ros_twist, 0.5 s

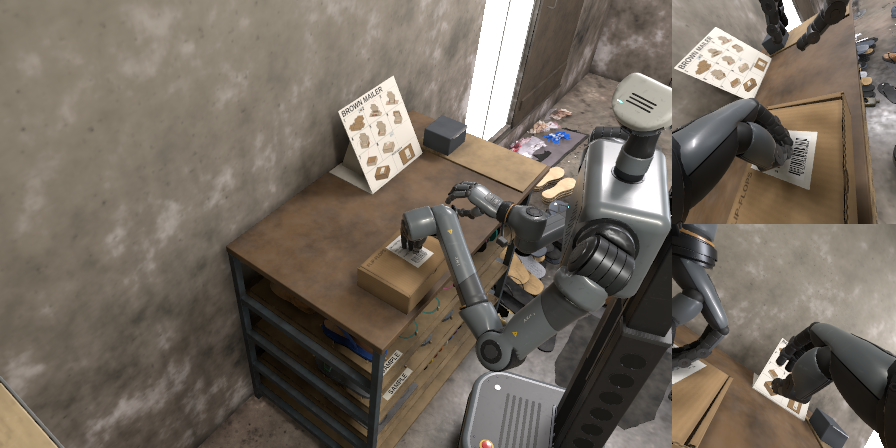R 413 -135 171, 72 -26 -64, 62 -19 77, 20, tips 17 28 123, 25 65 125, 6 65 124, -14 65 120. L 487 -10 88, 0 0 -100, -31 95 0, 0, tips 17 -43 121, 24 -54 123, 6 -54 123, -14 -58 121. Base. Camera 296 1144 1249, 26 -69 -68, -94 -35 0

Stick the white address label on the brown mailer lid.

right_twist: {linear: {x: 0.000, y: 0.000, z: 0.000}, angular: {x: 0.00, y: 0.00, z: 0.00}}
right_gripper: {position: 0.020}
right_thumb: {thumb_x: 0.000, thumb_y: 0.000, thumb_z: 0.000}
right_index: {index_x: 0.000, index_y: 0.000, index_z: 0.000}
right_middle: {middle_x: 0.000, middle_y: 0.000, middle_z: 0.000}
right_ring: {ring_x: 0.000, ring_y: 0.000, ring_z: 0.000}
left_twist: {linear: {x: -0.026, y: 0.002, z: 0.025}, angular: {x: 0.00, y: 0.00, z: -0.06}}
left_gripper: {position: 0.004}
left_thumb: {thumb_x: -0.002, thumb_y: 0.020, thumb_z: 0.007}
left_index: {index_x: 0.000, index_y: -0.009, index_z: 0.003}
left_middle: {middle_x: 0.000, middle_y: -0.006, middle_z: 0.002}
left_ring: {ring_x: 0.000, ring_y: 0.000, ring_z: 0.000}
cmd_vel: {linear: {x: 0.000, y: 0.000}, angular: {z: 0.000}}
